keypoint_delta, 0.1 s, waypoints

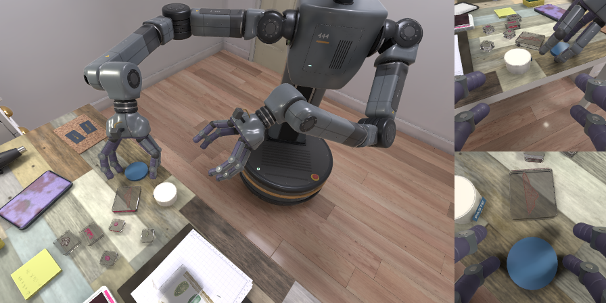R -256 579 402, 1 87 -49, -100 0 -2, 104, tips 22 -61 176, 22 61 176, -22 52 176, -22 -50 176. L -31 524 419, -79 50 -35, -40 0 92, 108, tips 22 63 176, 22 -64 176, -22 -63 176, -22 63 176. Camera 609, 3 77 64, 100 -4 0

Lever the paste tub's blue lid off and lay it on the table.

R499501500497501500506501499t500500500i500500500m500510500r500490500 L500501500498498503502499495t500500500i500499500m500500500r500499500
